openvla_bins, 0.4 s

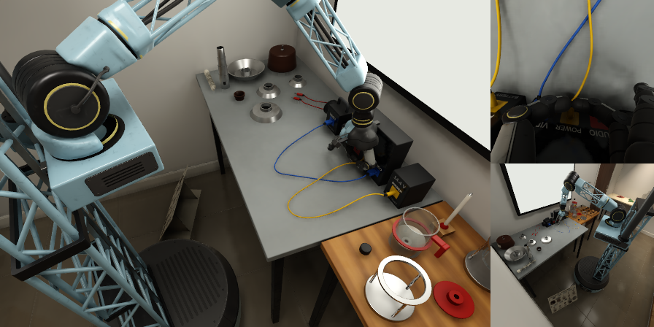R 386 -1 968, 19 71 68, -35 -60 72, 0, tips 0 -14 158, 30 113 167, 0 9 160, -30 113 167. Base. Camera 1562, -6 -69 -72

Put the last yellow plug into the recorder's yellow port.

120 131 128 128 128 128 0 128 131 127 128 126 129 128 126 126 128 126 129 128 128 128
